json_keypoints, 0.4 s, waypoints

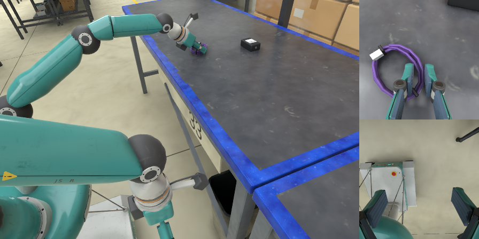R 418 -304 816, 0 0 -100, 0 -100 0, 96. L 810 336 899, 74 17 -65, 22 -97 0, 17. Camera 419 -518 1295, 21 72 -66, 93 -35 -8
{"right": {"points": [417.8, -304.3, 935.7, 417.8, -246.3, 815.8, 417.7, -362.3, 815.7]}, "left": {"points": [721.1, 315.3, 977.3, 814.0, 317.4, 899.1, 805.6, 353.7, 899.1]}}

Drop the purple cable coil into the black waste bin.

{"right": {"points": [418.0, -304.2, 935.7, 418.0, -246.2, 815.7, 417.9, -362.2, 815.7]}, "left": {"points": [714.2, 313.0, 999.4, 804.8, 323.2, 920.7, 800.3, 342.9, 920.6]}}
